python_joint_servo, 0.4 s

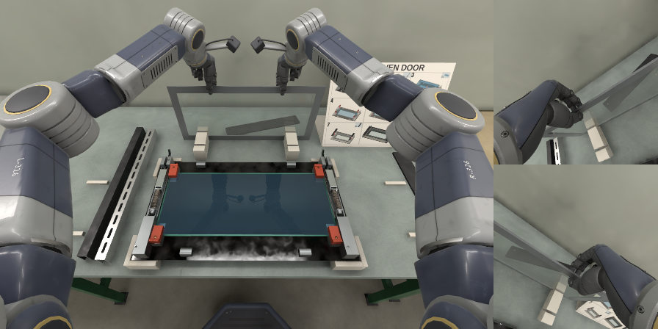R joints 12 91 -79 42 63 -66 32, 736 -113 1060, -1 -1 -100, 100 0 -1, 5, tips 15 36 124, 24 57 125, 7 55 125, -10 40 66, -22 39 60. L joints 13 93 -84 42 69 -64 33, 736 114 1061, 0 -1 -100, -100 0 0, 2, tips 15 -38 125, 24 -56 125, 7 -54 126, -10 -40 66, -21 -40 59. Torso joints 602. Base. Head 0 51. Camera 112 0 1457, 62 0 -78, 0 -100 0
right.servo_j([0.203, 1.589, -1.374, 0.726, 1.098, -1.161, 0.563])
right.gripper.move(0.005)
right.move_thumb(0.015, 0.036, 0.124)
right.move_index(0.024, 0.057, 0.125)
right.move_middle(0.007, 0.055, 0.125)
right.move_ring(-0.010, 0.040, 0.066)
right.move_little(-0.022, 0.039, 0.060)
left.servo_j([0.222, 1.624, -1.464, 0.735, 1.199, -1.114, 0.571])
left.gripper.move(0.002)
left.move_thumb(0.015, -0.038, 0.125)
left.move_index(0.024, -0.056, 0.125)
left.move_middle(0.007, -0.054, 0.126)
left.move_ring(-0.010, -0.040, 0.066)
left.move_little(-0.021, -0.040, 0.059)
torso.move(0.602)
base.move(0.000, 0.000, 0.000)
head.move(-0.001, 0.895)

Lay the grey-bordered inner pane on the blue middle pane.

right.servo_j([0.203, 1.589, -1.373, 0.725, 1.099, -1.160, 0.563])
right.gripper.move(0.000)
right.move_thumb(0.016, 0.049, 0.121)
right.move_index(0.023, 0.049, 0.124)
right.move_middle(0.006, 0.047, 0.123)
right.move_ring(-0.010, 0.040, 0.065)
right.move_little(-0.021, 0.039, 0.059)
left.servo_j([0.222, 1.623, -1.464, 0.734, 1.200, -1.114, 0.570])
left.gripper.move(0.000)
left.move_thumb(0.017, -0.061, 0.116)
left.move_index(0.022, -0.046, 0.122)
left.move_middle(0.006, -0.042, 0.121)
left.move_ring(-0.010, -0.040, 0.063)
left.move_little(-0.021, -0.040, 0.057)
